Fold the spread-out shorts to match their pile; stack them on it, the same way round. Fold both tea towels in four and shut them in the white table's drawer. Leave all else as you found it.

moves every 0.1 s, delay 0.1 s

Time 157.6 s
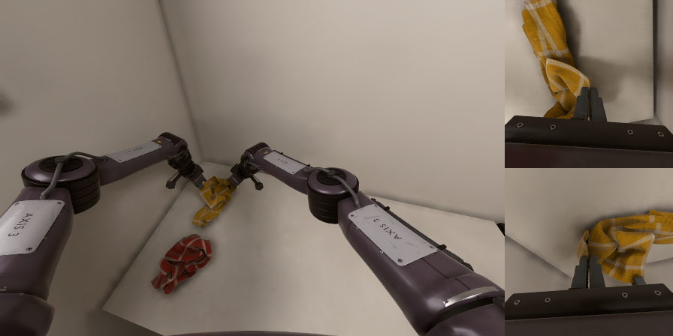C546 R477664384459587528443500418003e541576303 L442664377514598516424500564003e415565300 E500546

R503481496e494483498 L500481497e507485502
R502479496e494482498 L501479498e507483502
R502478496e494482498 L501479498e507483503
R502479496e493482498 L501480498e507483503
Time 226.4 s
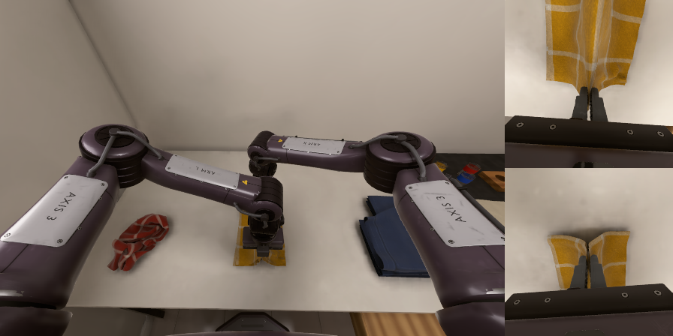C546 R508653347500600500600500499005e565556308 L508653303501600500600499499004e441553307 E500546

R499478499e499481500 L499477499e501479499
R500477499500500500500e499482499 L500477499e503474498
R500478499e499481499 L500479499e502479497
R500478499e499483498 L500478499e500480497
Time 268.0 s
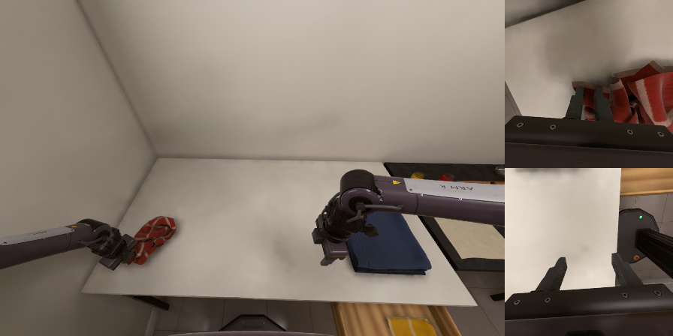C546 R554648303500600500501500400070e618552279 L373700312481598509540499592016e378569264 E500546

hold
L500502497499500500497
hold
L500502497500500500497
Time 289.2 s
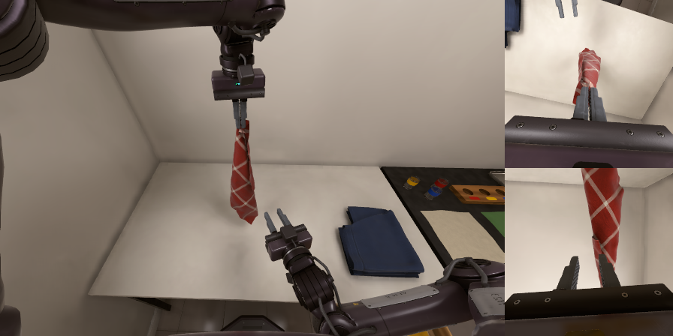C546 R515622322469521593405500468030e608597267 L492566352500600500401500485002e453499284 E500546

hold
hold
hold
hold
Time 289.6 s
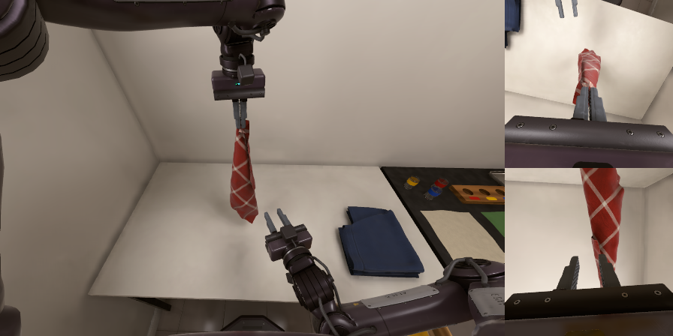C546 R515622322469521593405500468030e608597267 L492566352500600500401500485002e453499284 E500546

hold
hold
hold
R498499499
R492499502501503500500e490512499
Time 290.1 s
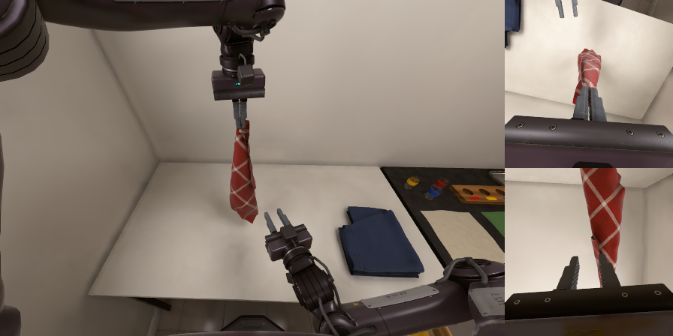C546 R515622322469521593405500468030e608597267 L492566352500600500401500485002e453499284 E500546

R486499505501506500500e477525496
R480500509500509500500e465536491
R476499513500511500500e455543482
R478499516500512500500e450541476
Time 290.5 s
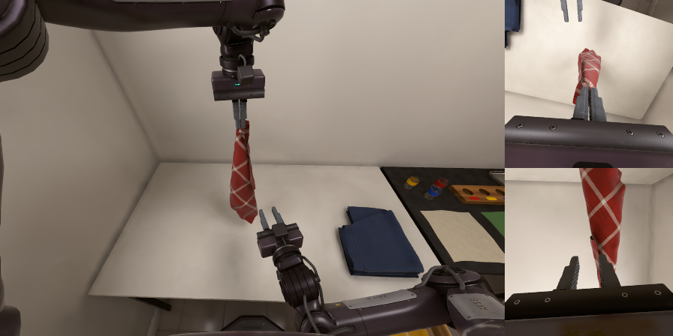C546 R510623325476521595403500476030e598607264 L492566352500600500401500485002e452499285 E500546

R483499517500512499500e449533476 L498499497
R488499518500513499500e451524480
R493500519500512500500e455516485
R496501520500508500500e469509490
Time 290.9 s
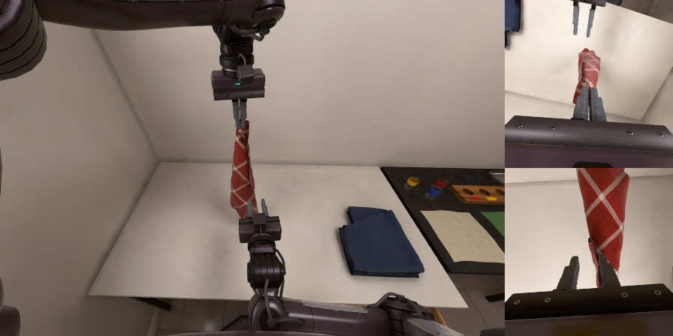C546 R503622332492521597400500492030e576622254 L492566352500600500401500485002e453498284 E500546

R498503521500504500500e482505494
R500503518e490503494
R500502513e494503493
R500501506e497501496
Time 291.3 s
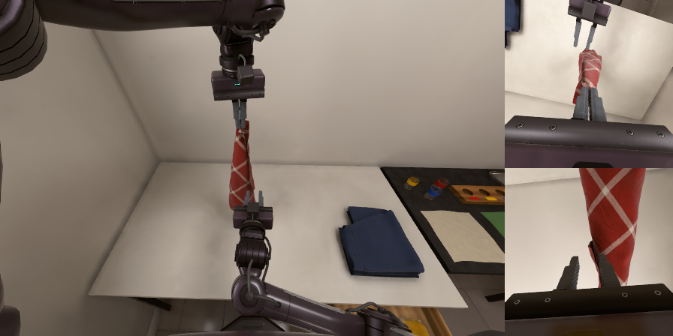C546 R502624341503521598400500503030e567625250 L492566352500600500401500485002e453499284 E500546

hold
hold
hold
hold
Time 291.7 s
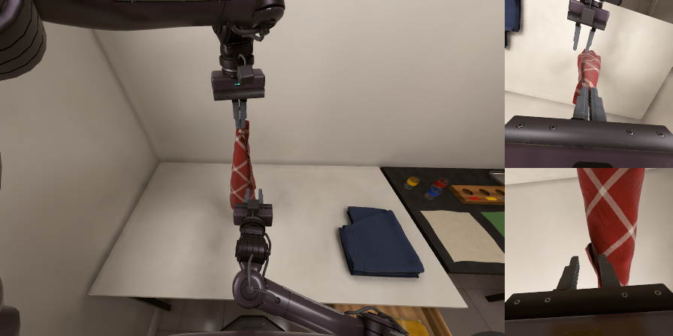C546 R502624344503521598400500503030e566626248 L492566352500600500401500485002e453499284 E500546

hold
hold
R500498499
hold
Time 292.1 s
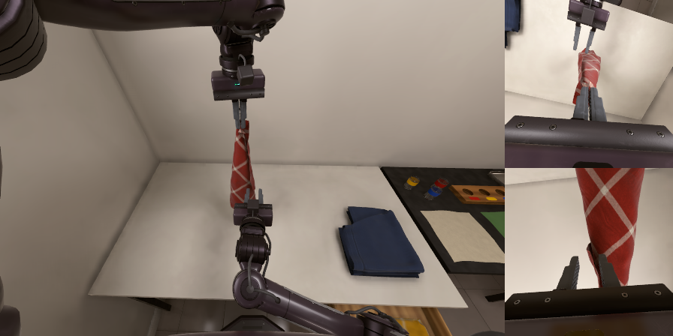C546 R501624344503521598400500503030e566626248 L492566352500600500401500485002e453499284 E500546

R500499499
hold
hold
hold
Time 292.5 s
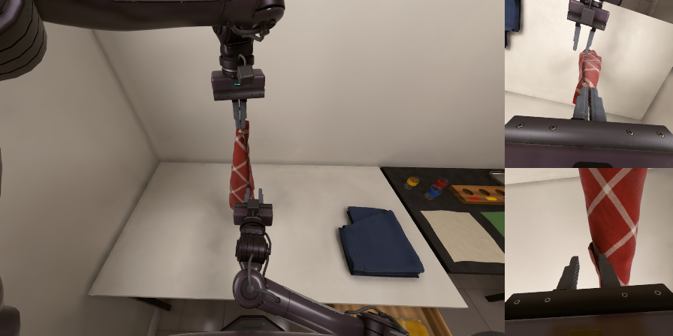C546 R502624344503521598400500503030e566626248 L492566352500600500401500485002e453499284 E500546

hold
R500499499
hold
hold
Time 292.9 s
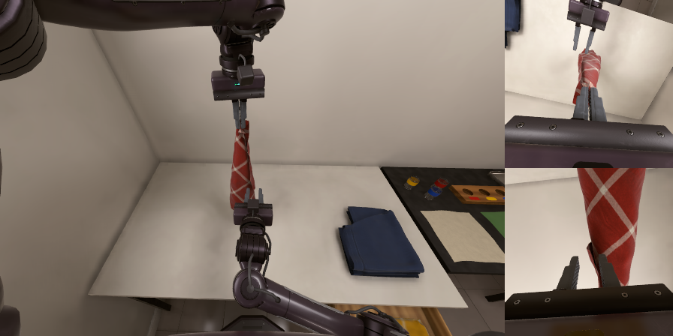C546 R502624344503521598400500503030e566626248 L492566352500600500401500485002e453499284 E500546

hold
hold
hold
hold
hold
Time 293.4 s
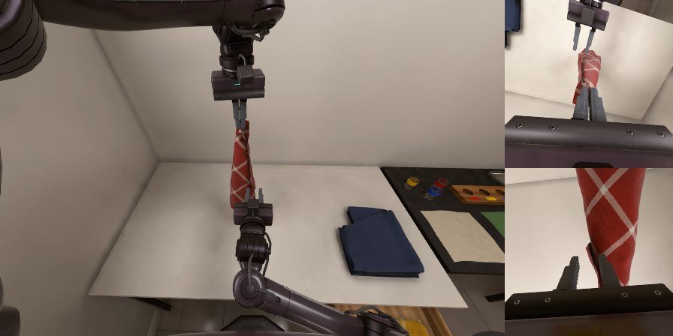C546 R502624344503521598400500503030e566626248 L492566352500600500401500485002e453499284 E500546

hold
hold
hold
hold
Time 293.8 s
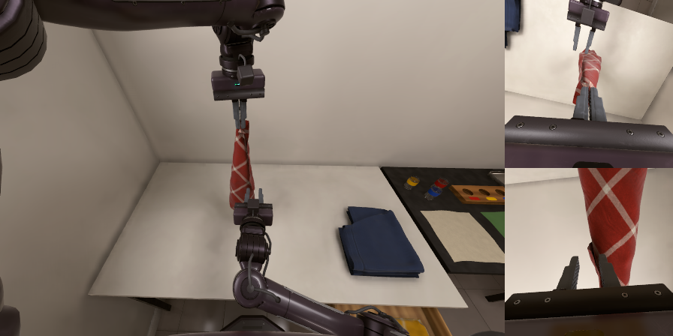C546 R502624344503521598400500503030e566626248 L492566352500600500401500485002e453499284 E500546

hold
hold
R500500501e498501498
R500500503e497501496
R501500504e497501496
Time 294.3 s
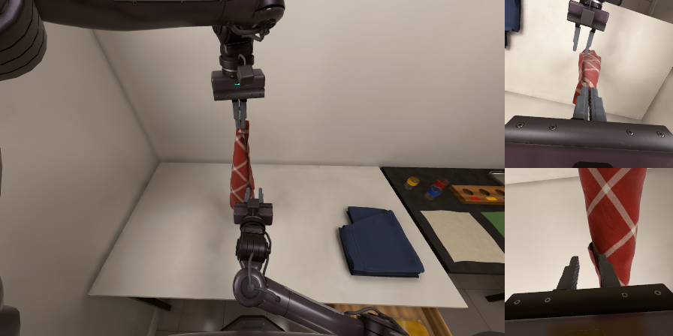C546 R502624345502521598400500502030e565626248 L492566352500600500401500485002e453499284 E500546

R502501506e497501497
R502501507
R502500507
R503501507
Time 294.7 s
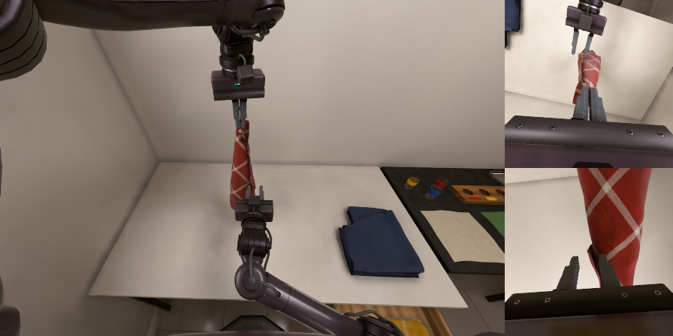C546 R502625348503521598400500503030e564626247 L492566352500600500401500485002e453499284 E500546

R503501507
R503500506
R504500505
R503500504
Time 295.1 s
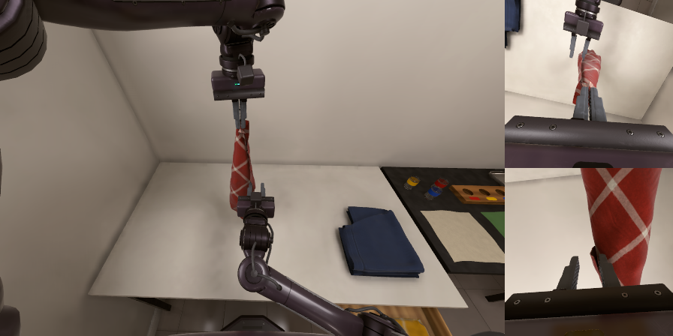C546 R504625352503521598400500503030e565626248 L492566352500600500401500485002e453499284 E500546

R503500503
hold
hold
hold
